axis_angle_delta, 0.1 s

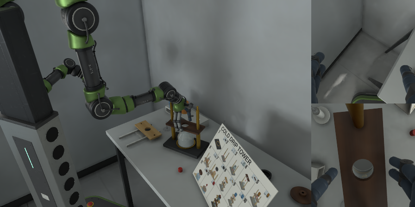R 427 -465 873, -4 -21 -98, -99 14 1, 90, tips 0 -54 145, 12 53 147, -12 53 147. L 499 172 971, 57 0 -82, 0 -100 0, 126, tips 0 75 145, 12 -74 147, -12 -74 147. Base. Camera -689 -975 1690, 75 45 -48, 47 -88 -10

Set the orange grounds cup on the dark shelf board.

right position: 0.1 0.6 3.8; rotation: -0.43 0.06 0.90 1.1; gripper: 8.0; thumb: 0.0 0.5 0.0; index: 0.0 -0.5 0.0; middle: 0.0 -0.5 0.0
left position: 0.0 0.0 0.0
base: 0.0 0.0 0.0
